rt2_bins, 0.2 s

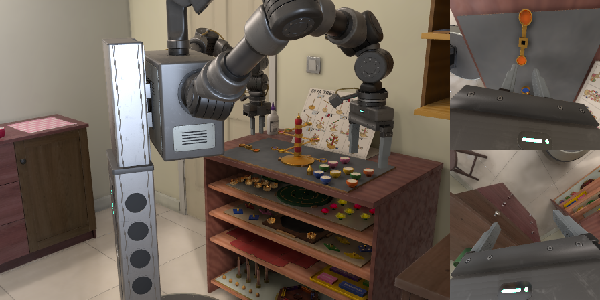R 382 -495 271, 0 0 -100, 0 100 0, 110. L 468 434 94, 0 0 -100, 98 20 0, 31. Base. Camera -263 -1435 619, 29 91 -29, 95 -30 -2

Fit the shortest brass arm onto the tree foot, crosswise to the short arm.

0 128 128 128 128 128 128 0 118 145 111 129 128 142 183 128 128 128
